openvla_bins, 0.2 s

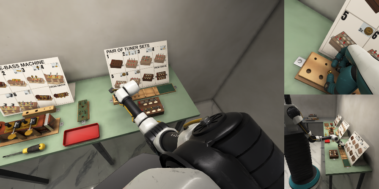R -134 11 915, -18 63 75, -26 -77 58, 8, tips 17 31 106, 18 64 108, 6 44 74, -10 41 65, -22 39 59. Base. Head -38 52. Camera 747, 0 -62 -78

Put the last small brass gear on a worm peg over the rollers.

128 127 128 137 147 113 22 128 128 128 128 128 128 128 128 128 128 127 129 128 128 128 128 128 128 128 128
